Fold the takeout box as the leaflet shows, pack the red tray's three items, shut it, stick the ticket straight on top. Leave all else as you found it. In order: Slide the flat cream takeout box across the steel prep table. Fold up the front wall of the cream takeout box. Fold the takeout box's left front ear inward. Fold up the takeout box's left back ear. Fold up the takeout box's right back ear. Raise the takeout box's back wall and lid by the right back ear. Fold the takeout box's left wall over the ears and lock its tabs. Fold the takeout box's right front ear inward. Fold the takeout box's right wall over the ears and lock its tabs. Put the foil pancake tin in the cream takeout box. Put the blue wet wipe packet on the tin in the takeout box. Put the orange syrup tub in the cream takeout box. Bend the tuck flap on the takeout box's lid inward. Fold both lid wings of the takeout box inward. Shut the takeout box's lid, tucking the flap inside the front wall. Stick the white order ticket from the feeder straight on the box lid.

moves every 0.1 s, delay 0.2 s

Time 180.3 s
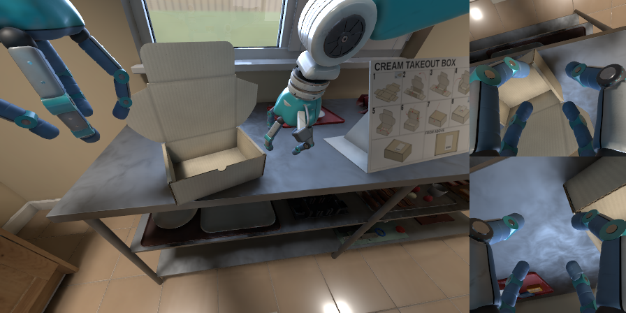C539 R532550328498596526448477582066t500460623i540500623m500540623r460500623e599473303 L459518293500600508422506438053t500533623i533500623m500467623r467500623e388460275 E493539

R529493471493524503500m500504500
R529493471492525503500t500495500i506500500m500506500r494500500
R529492472492524503500i504500500m500504500r496500500
R529493472492524503500t500494500i506500500m500506500r494500500
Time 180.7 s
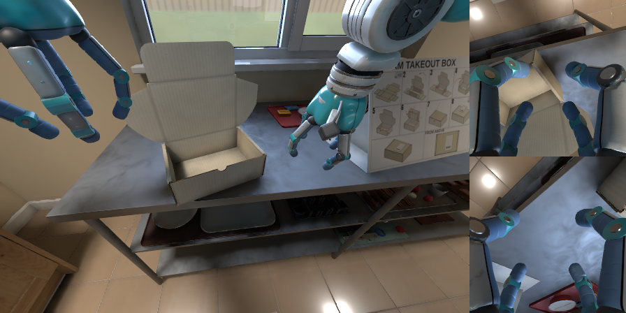C539 R545547315502599515482485597077t500455623i545500623m500545623r455500623e610471298 L459518293500600508422506438053t500533623i533500623m500467623r467500623e388460275 E493539

R528493473493523503500t500496500i504500500m500504500r496500500
R524494477494519502500t500496500i504500500m500504500r495500500
R517495483495514501500m500503500r497500500
R509497491497508501500
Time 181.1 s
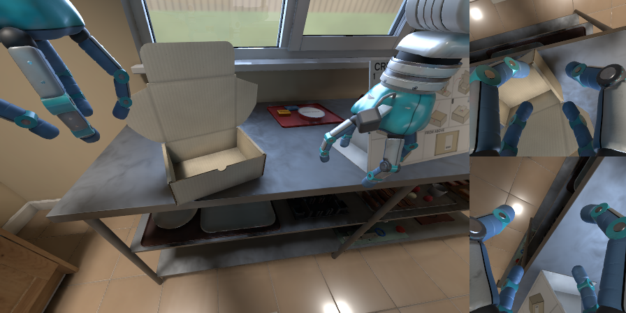C539 R557545303501600504518496598088t500449623i551500624m500551623r450500623e623469289 L459518293500600508422506438053t500533623i533500623m500467623r467500623e388460275 E493539

hold
hold
hold
hold
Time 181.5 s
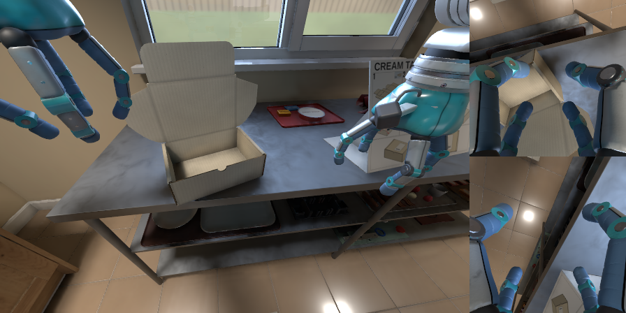C539 R561544300500600500528500596092t500448623i552500624m500553623r447500623e627467284 L459518293500600508422506438053t500533623i533500623m500467623r467500623e388460275 E493539

hold
R500498498 L500498498
hold
L500498499
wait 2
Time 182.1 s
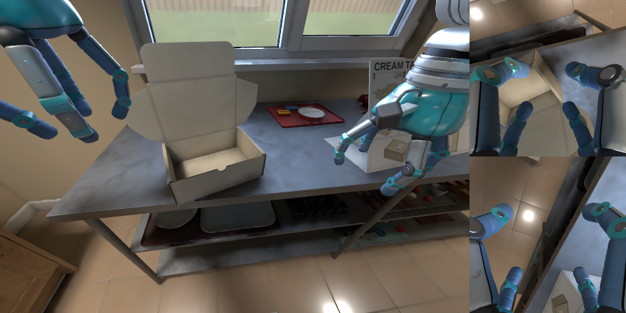C539 R561544299500600500528500596092t500448623i552500624m500553623r447500623e627467285 L459518293500600509422506438053t500533623i533500623m500467623r467500623e388460275 E493539

E492499
E469495
E437489
E405482
E382478
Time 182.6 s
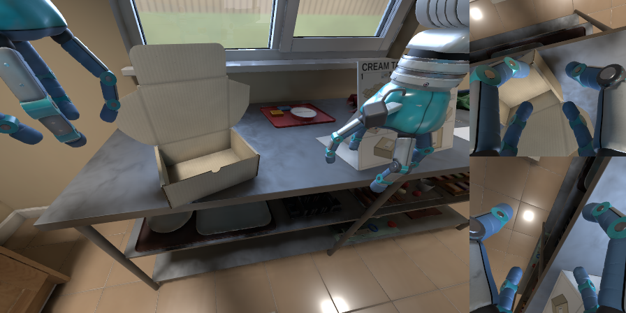C538 R556544303500600500521500598092t500448623i552500624m500553623r447500623e623467293 L454518289500600509426506433053t500533623i533500623m500467623r467500623e385460267 E489538

E373476
E381478
E404482
E438489
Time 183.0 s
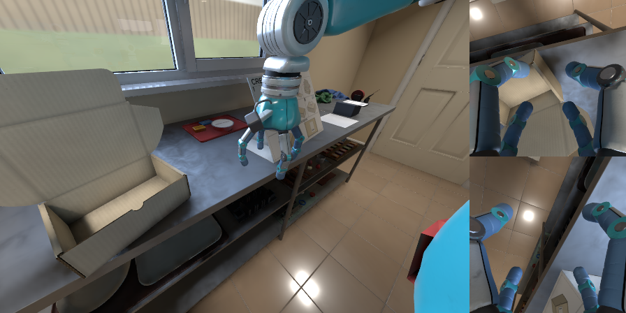C533 R514546319500600500472500596092t500448623i552500624m500553623r447500623e578469343 L431520259496600507468506406053t500533623i533500623m500467623r467500623e381462206 E460533

hold
hold
hold
hold
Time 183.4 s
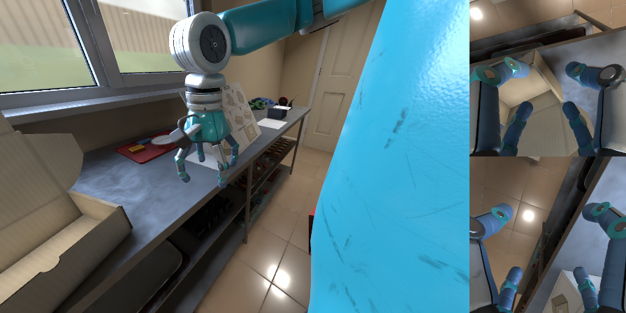C530 R489547319500600500447500585092t500448623i552500624m500553623r447500623e544470359 L426521239494600506494506400053t500533623i533500623m500467623r467500623e391463174 E444530

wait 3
B500500502
B500500506
B500500513
B500500520
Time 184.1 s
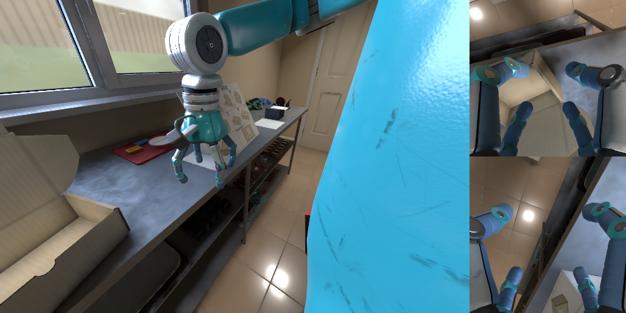C530 R488547319500600500446500584092t500448623i552500624m500553623r447500623e543470359 L426521238494600506495506400053t500533623i533500623m500467623r467500623e392463173 E444530

B500501525
B500502529
B500503534
B500504538
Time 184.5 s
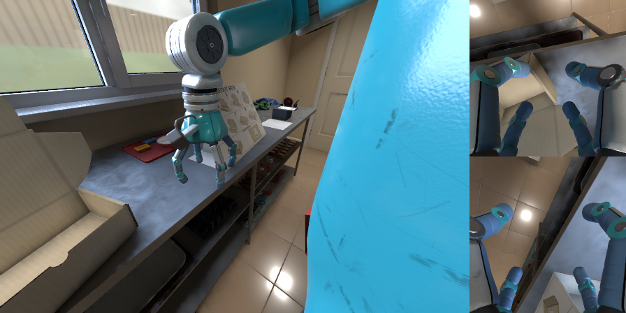C530 R488547319500600500446500584092t500448623i552500624m500553623r447500623e543470359 L426521238494600506495506400053t500533623i533500623m500467623r467500623e392463173 E444530

B500505543
B500506548
R499499500 L500499499 B500508552
B500509556
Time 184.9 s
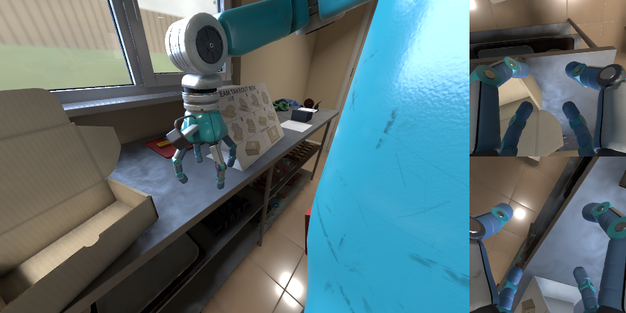C530 R488547319500600500446500584092t500448623i552500624m500553623r447500623e543471359 L426521238494600506495506400053t500533623i533500623m500467623r467500623e392464173 E444530

B500511559
R500499499 B501513564
B501515568
L499499499 B502517570
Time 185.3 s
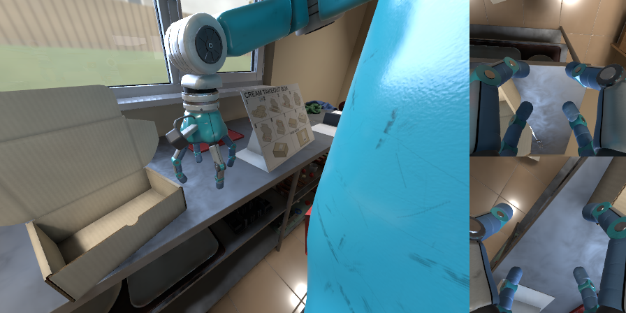C530 R488547319500600500446500584092t500448623i552500624m500553623r447500623e543471359 L426521238494600506495506400053t500533623i533500623m500467623r467500623e392464173 E444530

B503519574
B504521575
R499499500 L499500500500499499500 B504523573
B504525572
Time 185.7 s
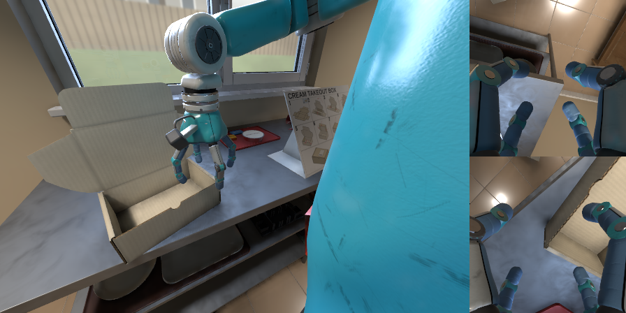C530 R488547319500600500446500584092t500448623i552500624m500553623r447500623e542471359 L426521238494600506495506400053t500533623i533500623m500467623r467500623e391463173 E444530

L500499500500500500500 B503528571
B503530571
B503533575
R499499499 B503535574
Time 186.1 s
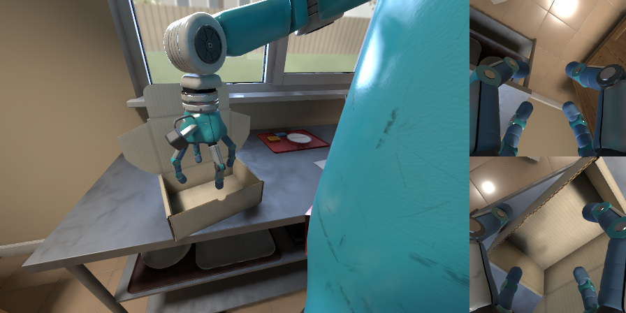C530 R488547319500600500446500584092t500448623i552500624m500553623r447500623e543471359 L425521238494600506496506400053t500533623i533500623m500467623r467500623e392464172 E444530

B502538569
B502540564
B502544561
B501546561
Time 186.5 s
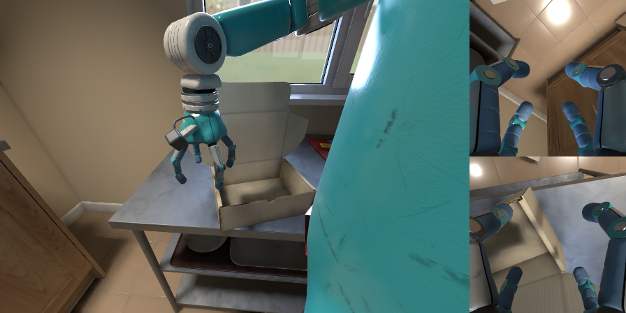C530 R487547319500600500446500584092t500448623i552500624m500553623r447500623e543471359 L425521238494600506496506400053t500533623i533500623m500467623r467500623e392464172 E444530

B500548561
B501551558
B501554555
L499499500 B500556555
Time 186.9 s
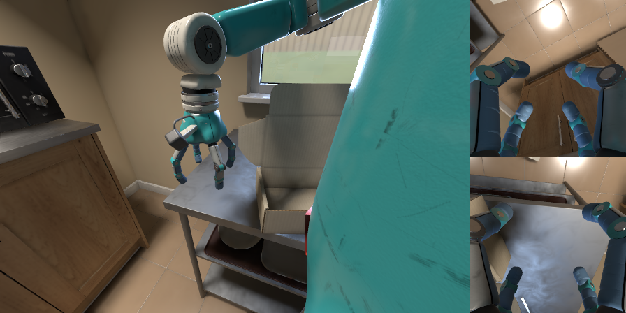C530 R487547319500600500446500584092t500448623i552500624m500553623r447500623e543471359 L425521238494600506496506400053t500533623i533500623m500467623r467500623e392464173 E444530

B499558552
B499561547
B499564544
B498566542
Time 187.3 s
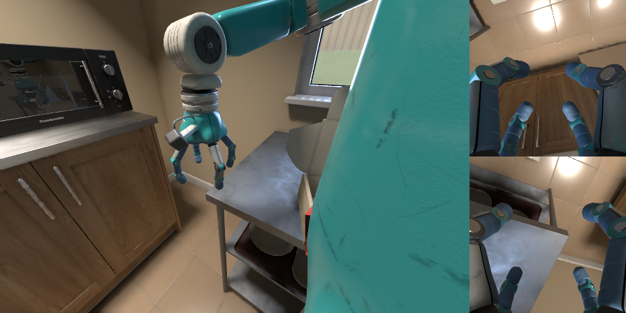C530 R487547319500600500446500584092t500448623i552500624m500553623r447500623e543471359 L425521238494600506496506400053t500533623i533500623m500467623r467500623e392464172 E444530

R500499499 B499568538
B499570540
B501572544
B502572555
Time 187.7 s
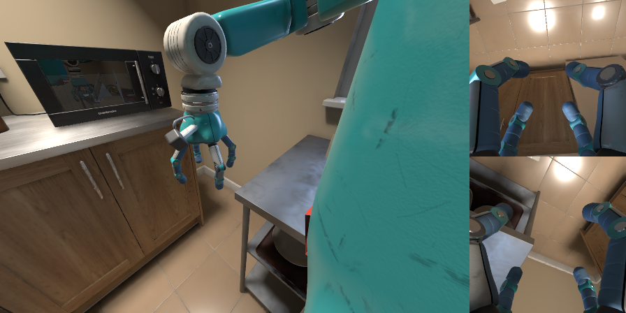C530 R488547319501600500446500584092t500448623i552500624m500553623r447500623e543471359 L425521238494600506496506400053t500533623i533500623m500467623r467500623e392464172 E444530

B505573557
B509574526
B509574510
R504499501 B507576503
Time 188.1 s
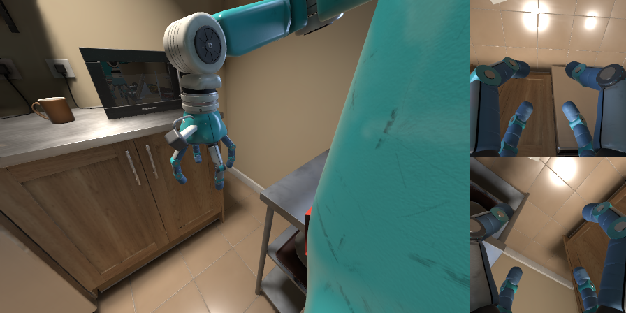C530 R487547319500600500446500584092t500448623i552500624m500553623r447500623e542471360 L425521237494600506496506400053t500533623i533500623m500467623r467500623e392464173 E444530

B506577498
B505577496
B504578498
hold
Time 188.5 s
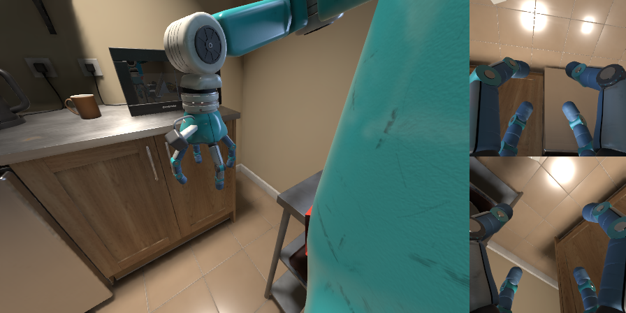C530 R488547319500600500446500584092t500448623i552500624m500553623r447500623e543471360 L425521238494600506496506400053t500533623i533500623m500467623r467500623e392464172 E444530

B499577498
B489577496
B475574510
B465573509
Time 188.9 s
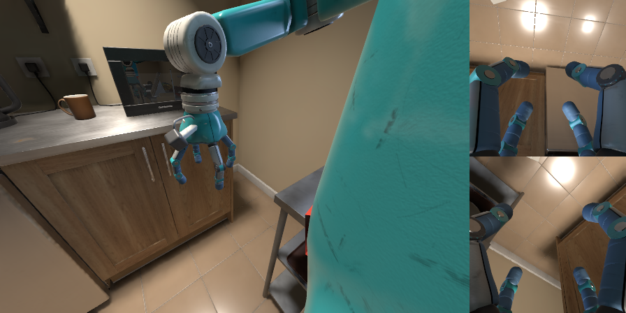C530 R488547318501600500446500584092t500448623i552500624m500553623r447500623e543471359 L426521238495600506496506400053t500533623i533500623m500467623r467500623e392463172 E444530

B456572503
B448571499
B442569497
R502498499 B439567495
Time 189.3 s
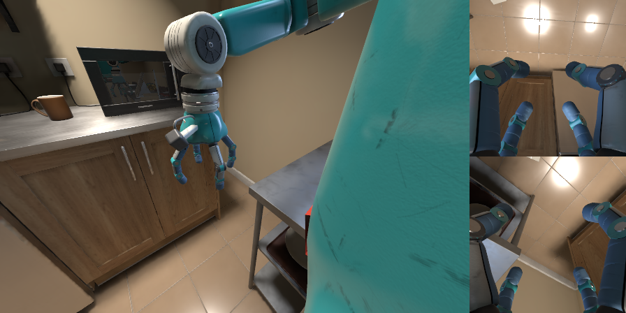C530 R488547318500600500446500584092t500448623i552500624m500553623r447500623e543471359 L426521237494600506496505400053t500533623i533500623m500467623r467500623e392463172 E444530

B438565494
B439563494
L500499501 B444561496
B450559499
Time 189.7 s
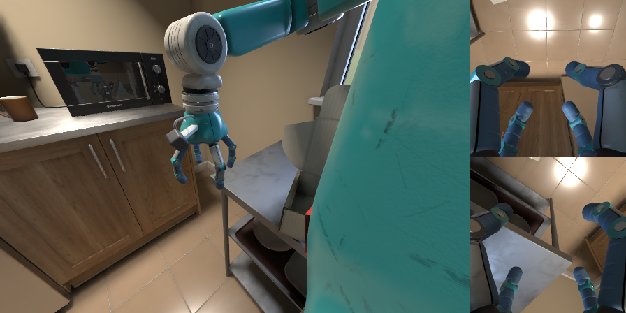C530 R488547319500600500446500584092t500448623i552500624m500553623r447500623e543471359 L425521238494600506496506400053t500533623i533500623m500467623r467500623e392464172 E444530

B459558502
B469557505
B480556510
L499500500
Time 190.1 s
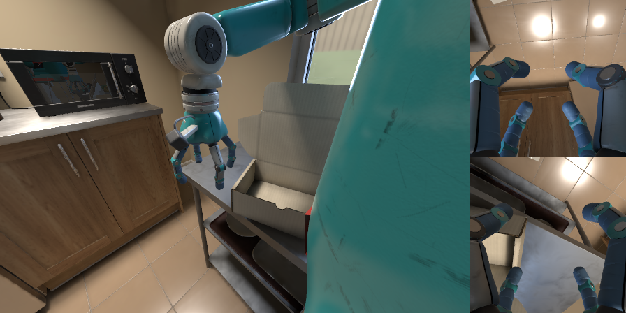C530 R488547319500600500446500584092t500448623i552500624m500553623r447500623e542471360 L425521238494600506496506400053t500533623i533500623m500467623r467500623e391464173 E444530

hold
hold
hold
hold
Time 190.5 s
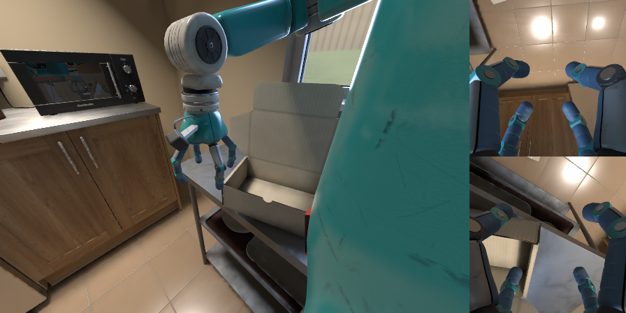C530 R488547319500600500446500584092t500448623i552500624m500553623r447500623e542471360 L425521238494600506496506400053t500533623i533500623m500467623r467500623e392464173 E444530

hold
hold
hold
hold
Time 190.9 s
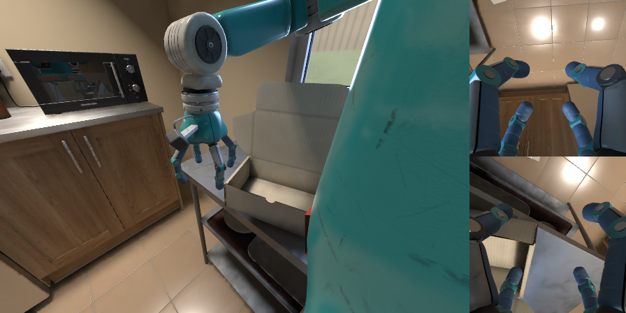C530 R488547319500600500446500584092t500448623i552500624m500553623r447500623e543471359 L425521238494600506496506400053t500533623i533500623m500467623r467500623e392464172 E444530

L502498499
B500500500
B494500496
B485501484
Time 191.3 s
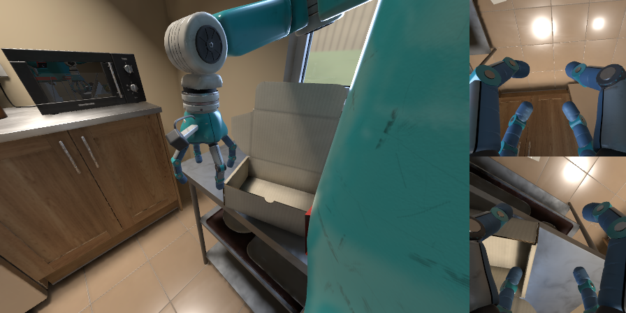C530 R488547319500600500446500584092t500448623i552500624m500553623r447500623e543471360 L426521238494600506496506400053t500533623i533500623m500467623r467500623e392464173 E444530

B474502471
B462498487
B453498473
R503497498 B445498461
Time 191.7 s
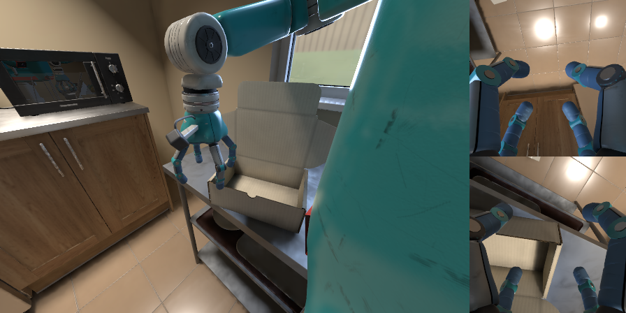C530 R488547319500600500446501584092t500448623i552500624m500553623r447500623e543471359 L426521238494600506495505400053t500533623i533500623m500467623r467500623e392463172 E444530

L503498500 B441498454
R502499500 B440497449
B443497448
B450496449
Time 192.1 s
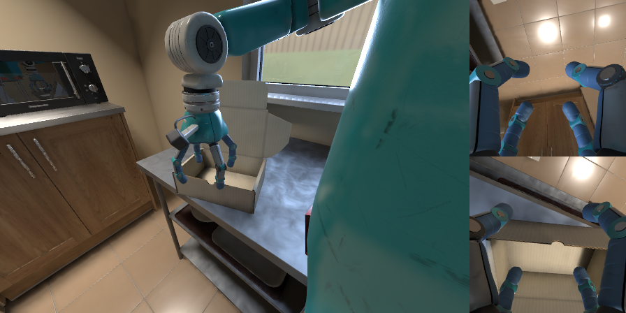C530 R488547319500600500446500584092t500448623i552500624m500553623r447500623e543471359 L426521238494600506496506400053t500533623i533500623m500467623r467500623e391464173 E444530

B459496452
B470496455
B484495462
hold
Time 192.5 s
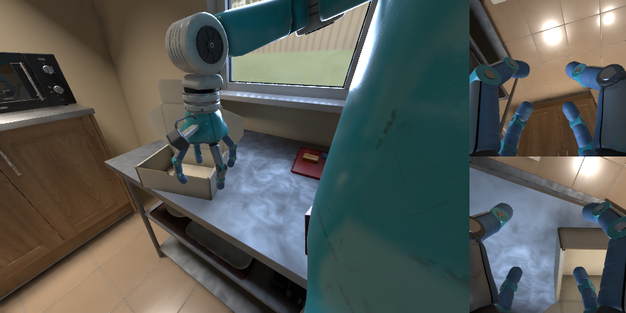C530 R488547319500600500446500584092t500448623i552500624m500553623r447500623e543471360 L426521238494600506496506400053t500533623i533500623m500467623r467500623e391464173 E444530

hold
R498499499
L502498497
hold
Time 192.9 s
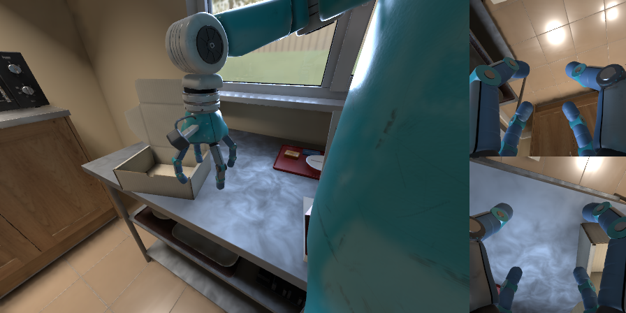C530 R488547319500600500446500584092t500448623i552500624m500553623r447500623e543470359 L426521238494600506496505400053t500533623i533500623m500467623r467500623e392464172 E444530

hold
hold
hold
hold
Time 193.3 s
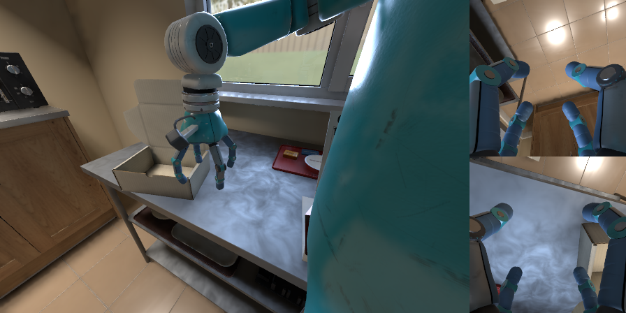C530 R488547319500600500446500584092t500448623i552500624m500553623r447500623e543471359 L426521238494600506496506400053t500533623i533500623m500467623r467500623e392464172 E444530

R508499508t500499500i502500500m500501500r499500500 B500500500
R516500518t500497500i504500500m500503500r497500500
R527500530t500497500
R535500540500499500500t500496500i504500500m500504500r496500500
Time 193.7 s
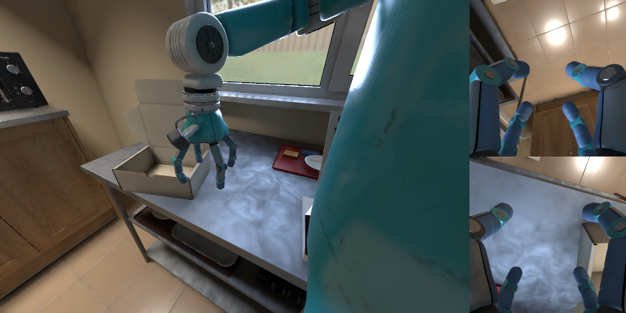C530 R489547320500600500446500584092t500447623i553500624m500553623r447500623e545470359 L426521238494600506496506400053t500533623i533500623m500467623r467500623e392464173 E444530

R540501547t500496500m500504500r496500500
R543501550500499500500i503500500
R547501549t500496500i504500500m500504500r496500500
R550501545501499500500
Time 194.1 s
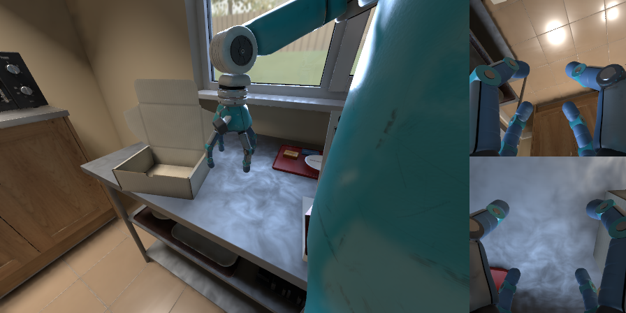C530 R503548337500600500446500584101t500443623i557500624m500557624r443500624e565463357 L426521238494600506496506400053t500533623i533500623m500467623r467500623e392464172 E444530

R554502538t500495500i505500500m500505500r495500500
R558503531500499500500t500497500
R561504522500498500500t500495500i506500500m500505500r494500500
R562505513t500497500i503500500r497500500
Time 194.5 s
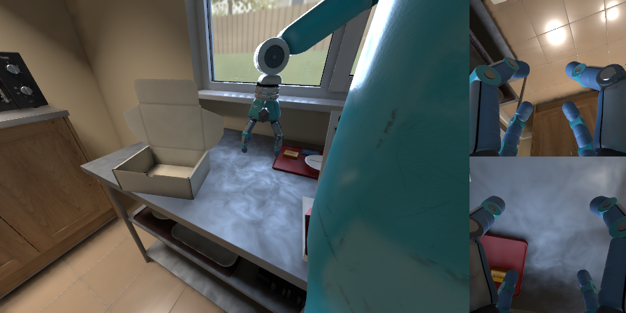C530 R525549356500600500445500583109t500439623i561500624m500561624r439500624e583454349 L426521238494600506496506400053t500533623i533500623m500467623r467500623e392464172 E444530

R564505503t500495500i505500500m500505500r495500500
R565505497500499499500t500497500e520482475
R564505494t500495500i505500500m500505500r495500500
R558505494500499500500t500497500
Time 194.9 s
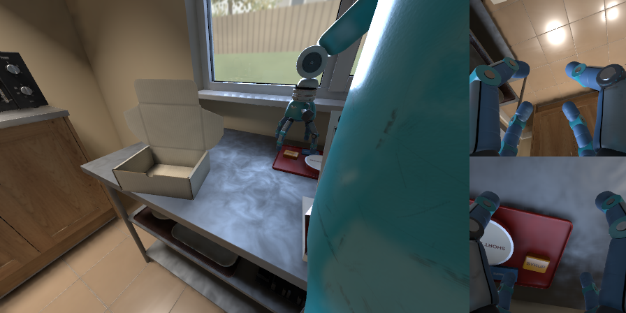C530 R552552363500600500444500583120t500433623i567500624m500567624r433500624e594444338 L426521238494600506496506400053t500533623i533500623m500467623r467500623e392464173 E444530

R545504495t500497500i503500500m500503500r497500500
R531502496500499500500
R515501498
hold
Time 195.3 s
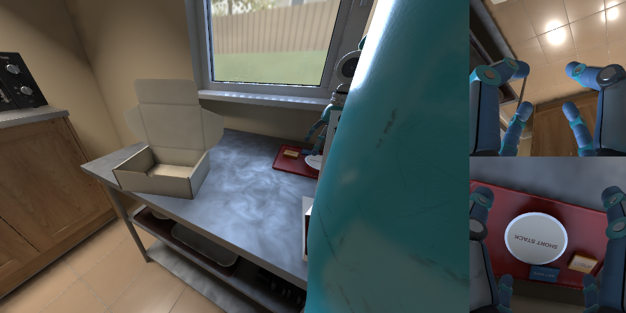C530 R576554360500600500443500582126t500428623i572500624m500572623r428500623e599439330 L426521238494600506496506400053t500533623i533500623m500467623r467500623e392463173 E444530

R500499500
hold
R501500501
R502509508
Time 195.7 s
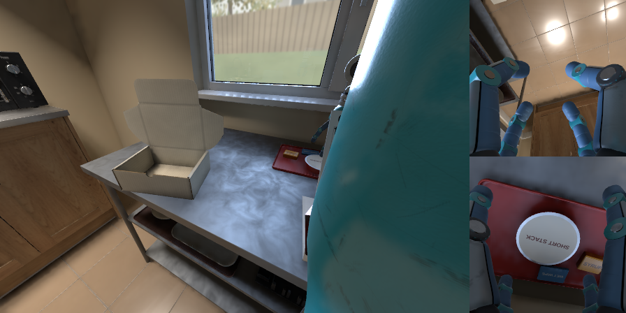C530 R580554360500600500442500582126t500427623i573500624m500573623r427500623e600438329 L426521238494600506496506400053t500533623i533500623m500467623r467500623e392463173 E444530

R502519516
R503528524
R504532526
R503530520
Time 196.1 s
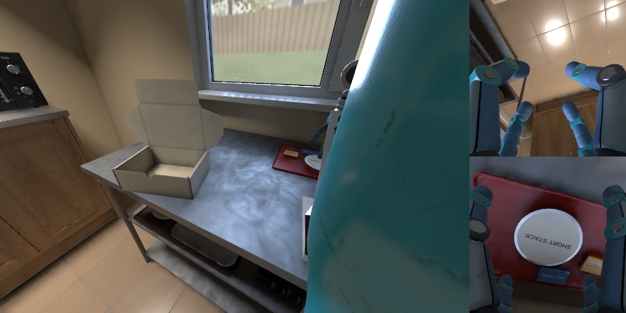C530 R581559363500600499442500582126t500427623i573500624m500573623r427500623e598442333 L426521238494600506496506400053t500533623i533500623m500467623r467500623e392463173 E444530

R502526512
R502523505
R501520501
R501511499
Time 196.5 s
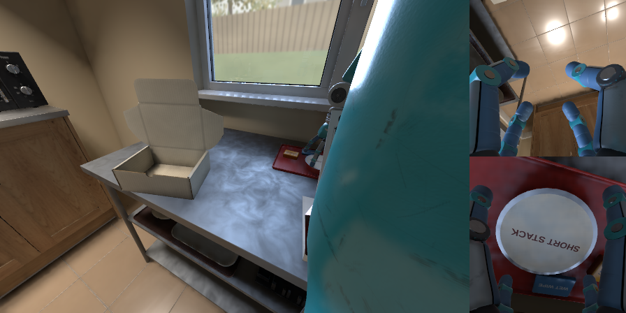C530 R582572372500600499442500582126t500427623i573500624m500573623r427500623e591453344 L426521238494600506496506400053t500533623i533500623m500467623r467500623e392463172 E444530

R501503499
hold
R500499500t500504500i496500500m500496500r504500500
Rt500512500i488500500m500488500r512500500
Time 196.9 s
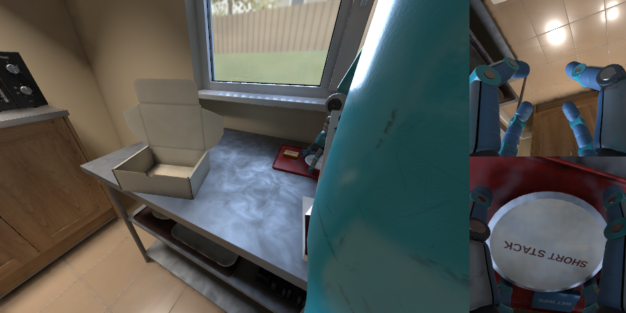C530 R583578372500600499442500582126t500427623i573500624m500573623r427500624e589457346 L426521238494600506496506400053t500533623i533500623m500467623r467500623e392463172 E444530

hold
Rt500510499i491500499m500490499r510500499
Rt500504500i501500499m500501499r499500499
Rt500498501i496500501m500496501r504500501
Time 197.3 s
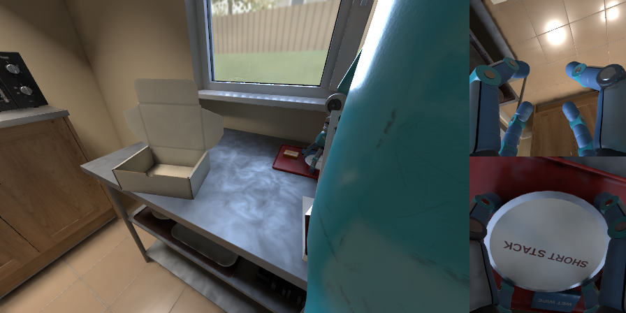C530 R582578373500600500442500582112t500437624i563500624m500563624r437500624e589458346 L426521238494600506496506400053t500533623i533500623m500467623r467500623e392463173 E444530

Rt500501503i490500503m500489503r510500503
Rt500505503i485500503m500483503r515500503
Rt500508502i487500502m500487502r513500502
hold
